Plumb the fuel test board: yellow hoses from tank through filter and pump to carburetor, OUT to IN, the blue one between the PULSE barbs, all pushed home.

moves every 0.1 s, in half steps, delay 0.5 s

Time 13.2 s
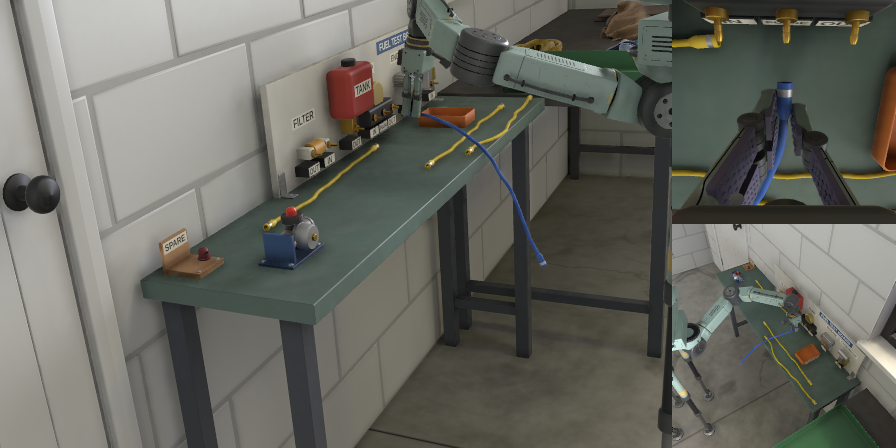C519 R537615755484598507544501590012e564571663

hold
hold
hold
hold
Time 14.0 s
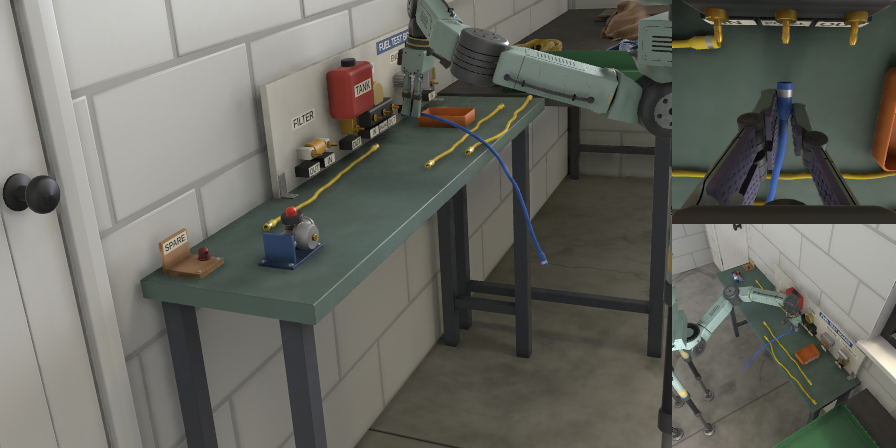C519 R537615755484598507545501590012e564571663

hold
hold
hold
hold
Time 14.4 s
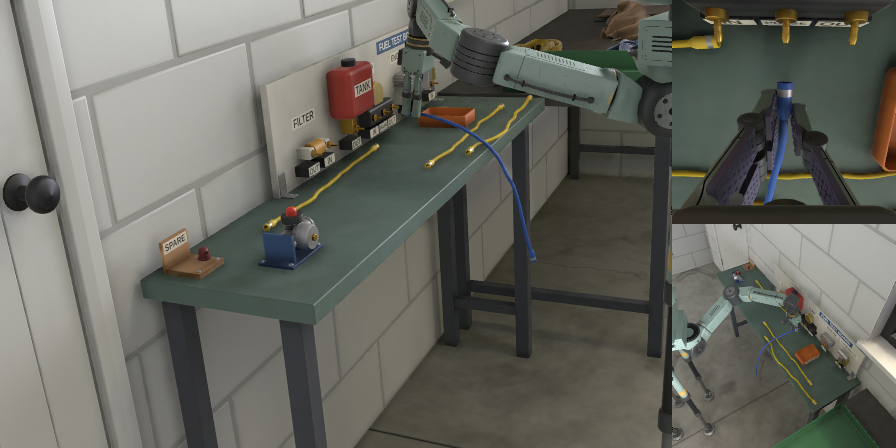C519 R537615755484598507545501590012e564571663

hold
hold
hold
hold
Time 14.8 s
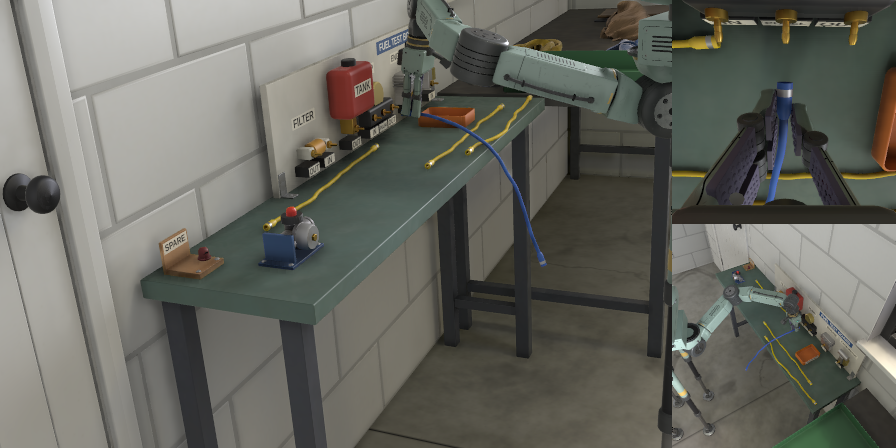C519 R537615755484598507545501590012e564571663

hold
hold
hold
hold
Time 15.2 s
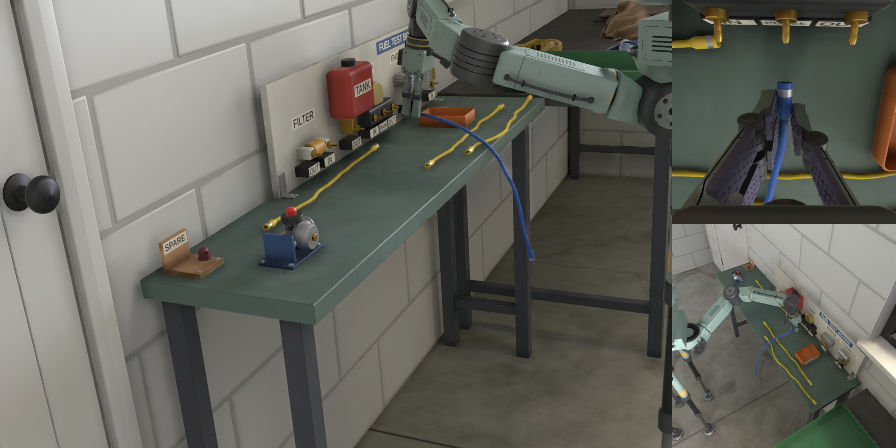C519 R537615755484598507545501590012e564571663

hold
hold
hold
hold
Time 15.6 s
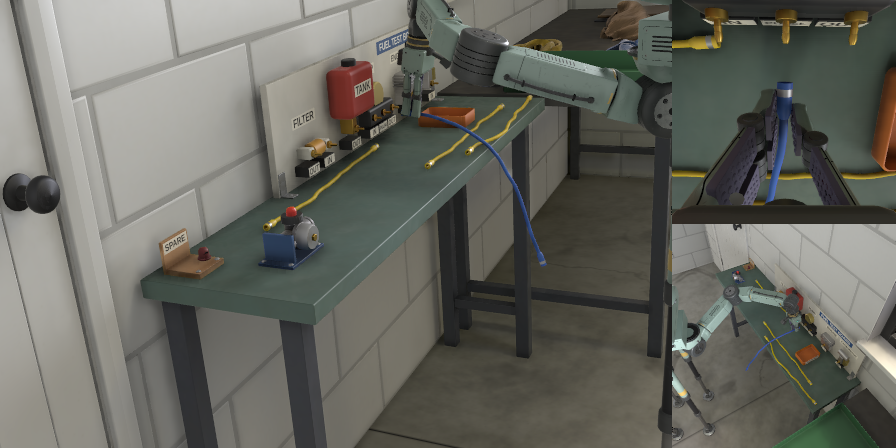C519 R537615755484598507545501590012e564571663

hold
hold
hold
hold
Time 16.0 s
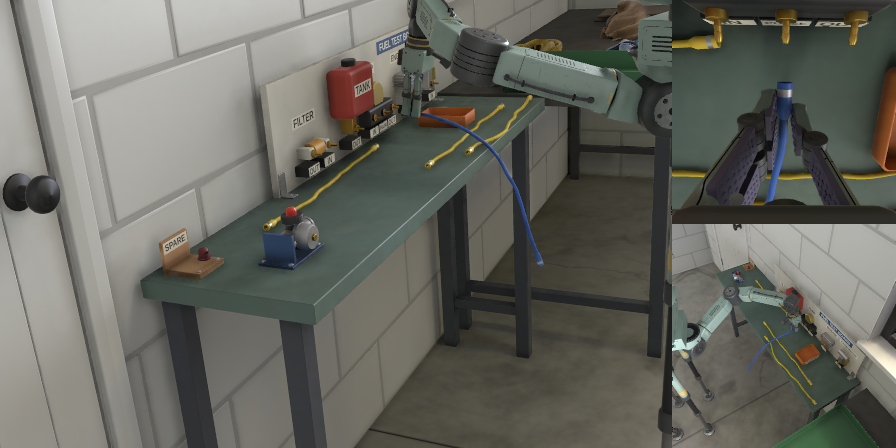C519 R537615755484598507545501590012e564571663

hold
hold
hold
hold
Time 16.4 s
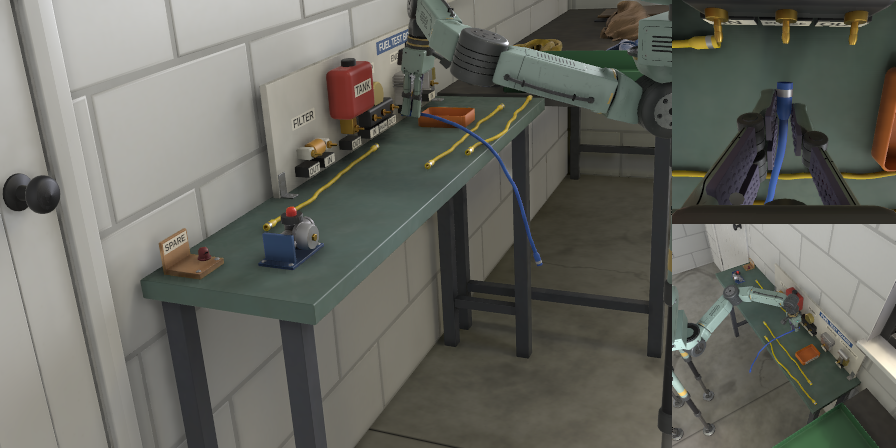C519 R537615755484598507545501590012e564571663

hold
hold
R496500502
R483500509502498501500
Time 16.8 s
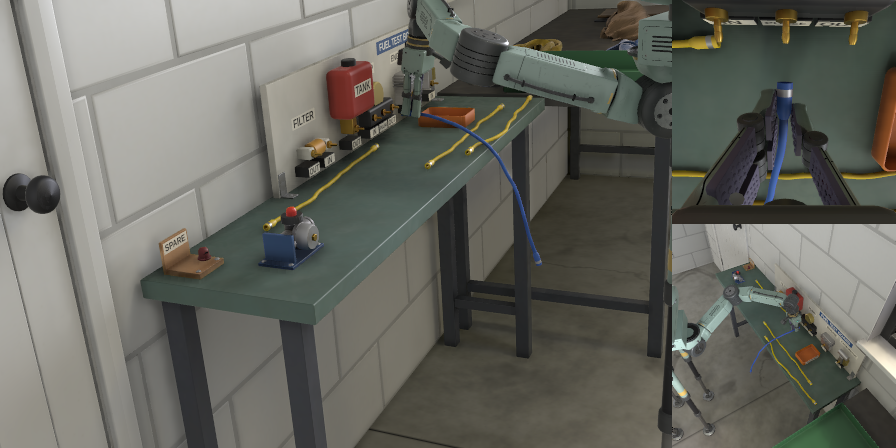C519 R537615755484598507545501590012e564571663

R470500515503498502500
R466500517
R472500516501500503500
R477500512501500503500
R480500509
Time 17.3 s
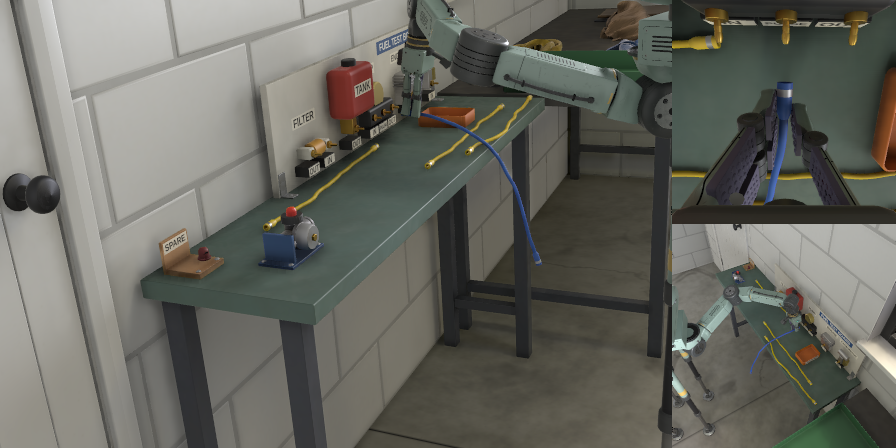C519 R537615756484598508544500590012e564572664

R487500506
hold
hold
hold
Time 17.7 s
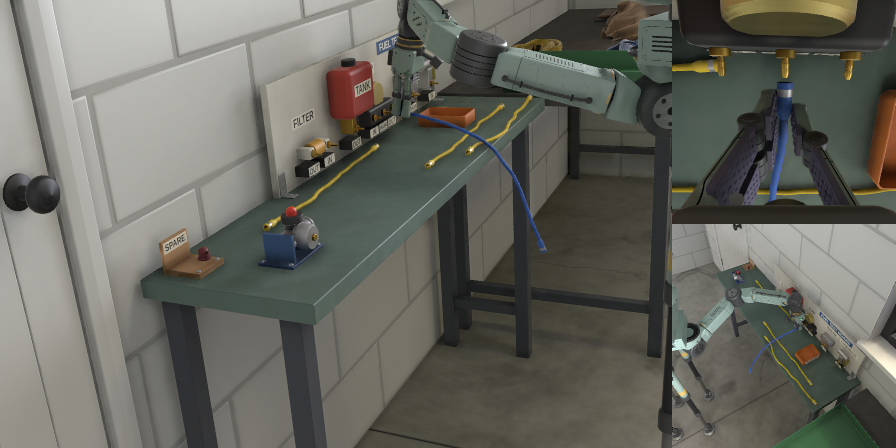C519 R530615759483598508544500590012e564573668

hold
hold
R496500502
hold
